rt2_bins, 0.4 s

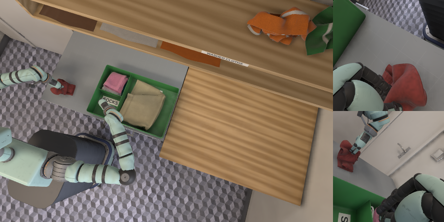R 457 -245 973, 17 26 -95, 52 80 31, 0, tips 10 36 103, 18 41 105, 3 42 106. L 483 145 852, 10 41 -91, 4 91 41, 4, tips 13 -30 104, 17 -47 105, 5 -46 104. Base. Camera 322 -680 2073, 19 7 -98, 34 -94 0

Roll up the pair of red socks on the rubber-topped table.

0 128 128 128 128 128 128 255 128 128 128 128 128 128 128 128 128 128 129 130 171 127 130 254 128 128 128 128 128 128 128 128 128 128 128 128
